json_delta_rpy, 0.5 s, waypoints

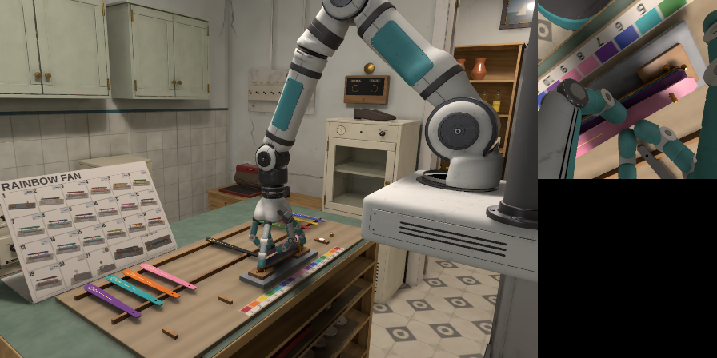R 476 23 75, -5 1 -100, 100 3 -5, 13, tips 0 -15 133, 99 -32 139, 9 11 132, -9 12 132, -99 -33 139. Base. Camera -70 803 480, 58 -79 -21, -81 -59 2

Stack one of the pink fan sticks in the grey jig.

{"arm": {"position": {"x": 0.0, "y": 0.0, "z": -18.0}, "rotation": {"roll": 0.1, "pitch": -0.3, "yaw": 0.0}, "grip": 0.00, "thumb": {"thumb_x": 0.0, "thumb_y": 3.4, "thumb_z": -2.5}, "index": {"index_x": -3.5, "index_y": 1.0, "index_z": 2.5}, "middle": {"middle_x": 0.2, "middle_y": -1.2, "middle_z": 0.1}, "ring": {"ring_x": 0.9, "ring_y": -2.8, "ring_z": -1.9}, "little": {"little_x": 3.6, "little_y": 1.8, "little_z": 2.3}}, "base": {"forward": 0.7, "left": -0.6, "turn_left": 0.1}}
